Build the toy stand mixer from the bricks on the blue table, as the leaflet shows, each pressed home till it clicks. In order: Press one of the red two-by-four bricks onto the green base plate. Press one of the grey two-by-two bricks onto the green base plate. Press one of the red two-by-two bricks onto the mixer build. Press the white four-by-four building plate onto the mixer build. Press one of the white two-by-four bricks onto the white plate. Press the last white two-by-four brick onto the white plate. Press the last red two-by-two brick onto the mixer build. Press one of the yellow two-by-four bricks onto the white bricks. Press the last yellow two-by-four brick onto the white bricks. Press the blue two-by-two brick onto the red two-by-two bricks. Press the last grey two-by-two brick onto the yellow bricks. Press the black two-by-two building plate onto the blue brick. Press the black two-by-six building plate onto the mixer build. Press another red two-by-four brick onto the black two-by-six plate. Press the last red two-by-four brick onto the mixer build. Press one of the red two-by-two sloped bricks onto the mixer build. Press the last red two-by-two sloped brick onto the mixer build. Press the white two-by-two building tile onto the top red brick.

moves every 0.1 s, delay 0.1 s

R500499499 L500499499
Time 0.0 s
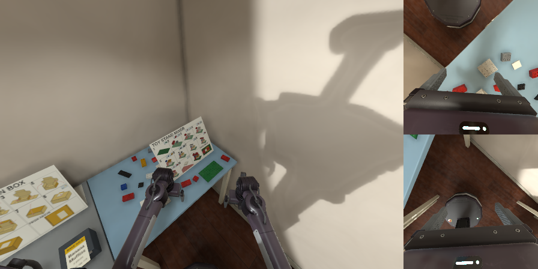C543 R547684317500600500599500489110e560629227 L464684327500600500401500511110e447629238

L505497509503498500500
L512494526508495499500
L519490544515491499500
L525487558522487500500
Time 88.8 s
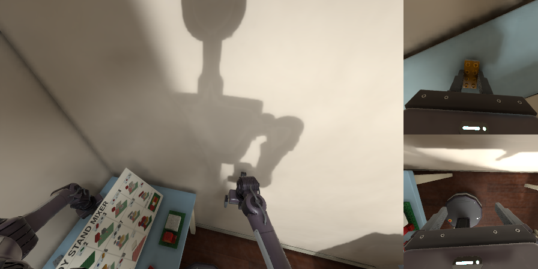C543 R548683317500600500599500489110e561629227 L360715323488599509564500577031e392597265

L501473488
L502470471e473471466
L503473455500501499500
L505479443
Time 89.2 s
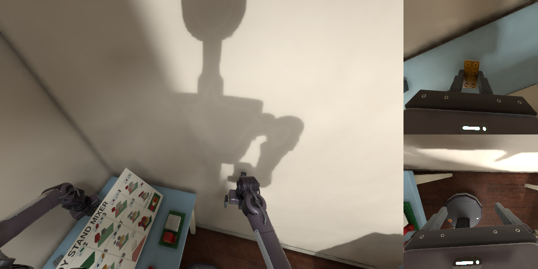C543 R548684317500600500599500489110e561629226 L360706317487599509564501577031e383588254

L505485437500501500500
L504488435500501500500
L501490435
L497490435500499499500
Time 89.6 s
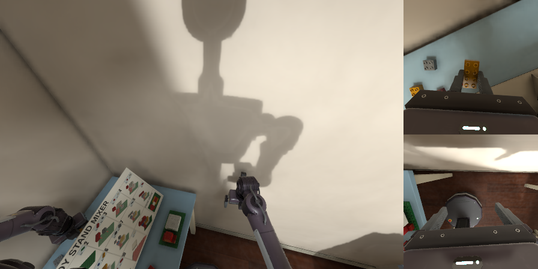C543 R548684317500600500599500489110e561629228 L361699292487599510565501576031e374564248

L494490434
L492490435500498500500
L495490435500498500500
L503490436501497500500
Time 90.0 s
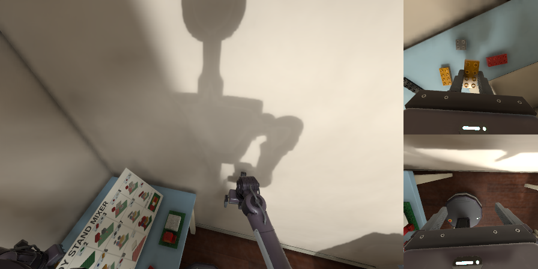C543 R548684317500600500599500489110e561629227 L358694263488599509563501577031e375550254

L516490439501496500500
L530490445500494500500
L543490454500493500500
L553490465500492500500
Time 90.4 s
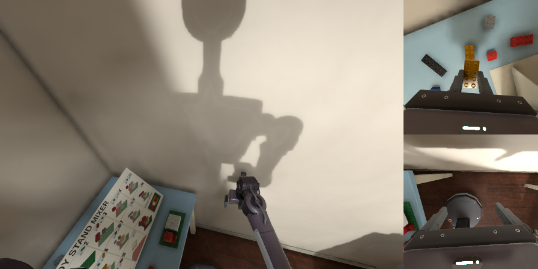C543 R548684317500600500599500489110e561629228 L365690237488599509558500581031e375550255

L560491476500492500500
L563492487500493500500
L564493497500493500500
L564494508500493500500
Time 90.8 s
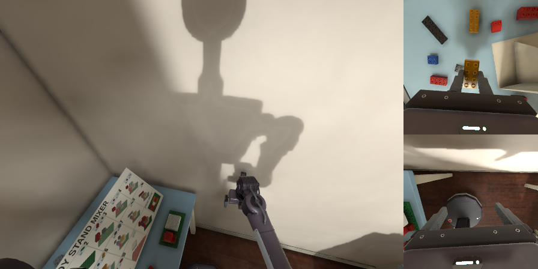C543 R548684317500600500599500489110e560629228 L389686226487599507548500588031e374552252

L562495517500493500500
L560497525500494500500
L555500533500495500500
L548502539500495499500
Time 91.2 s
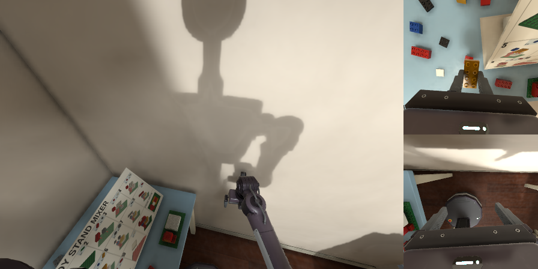C543 R548684317500600500599500489110e560629228 L416684233486599505539501592031e373559246

L541503542500496499500
L534504542500496500500
L529504540500497500500e513545479
L528504540500497500500e523557469
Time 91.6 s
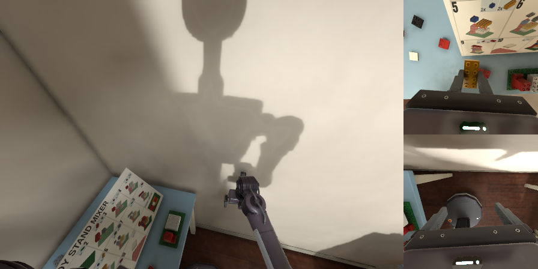C543 R548684317500600500599500489110e560629228 L435686251486599505533500595031e375573240

L527505540500496501500
L527505543500497501500
L528506545499497501500
L529507546499496501500
